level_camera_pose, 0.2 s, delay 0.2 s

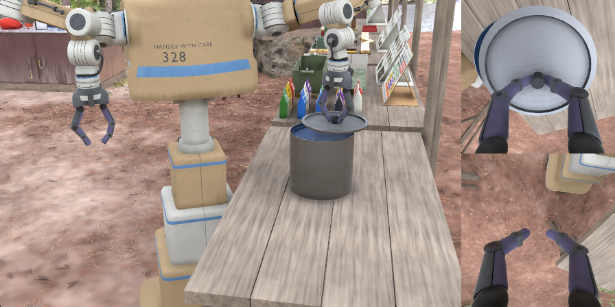R -379 471 1353, 0 100 0, 96 0 29, 27, tips 0 -22 146, 0 21 146. L 297 484 1521, -1 100 1, 79 1 -61, 16, tips 0 16 146, 0 -17 146. Base. Camera 722, -1 36 93, 100 3 0
R405618588500600500596500529027t500500500i500500500 L574621630499600501579501439016t500500500i500500500 B500500500

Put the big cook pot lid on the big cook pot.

Ri500499500 L566626637496600503579505439002t500488495i500519492
